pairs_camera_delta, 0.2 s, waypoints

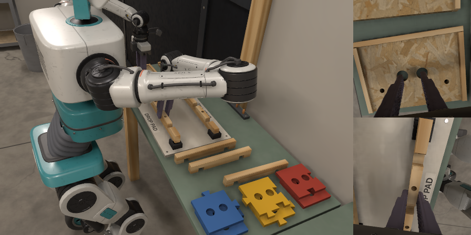R -52 -14 1102, -16 62 77, -92 20 -35, 20. L -170 -217 1391, -6 80 60, 45 56 -70, 37. Base. Camera 707, 5 -80 -60

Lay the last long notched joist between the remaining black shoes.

R: position x=+0 y=+6 z=+4 rotation rx=+0.1 ry=+0.0 rz=-0.1 grip=-19 | L: position x=+0 y=+0 z=+0 | base forward=+0 left=+0 turn_left=+0.0
